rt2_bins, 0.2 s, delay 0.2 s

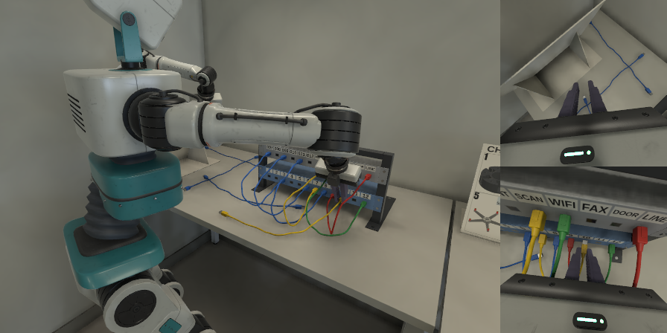R 618 -280 80, 48 13 -87, 26 -97 -1, 13. L 452 341 239, 17 47 -87, 94 -34 0, 23. Base. Camera -152 -754 530, 58 73 -36, 78 -62 0

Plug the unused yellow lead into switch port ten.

0 132 129 128 127 127 128 254 128 128 128 128 128 128 209 128 128 128
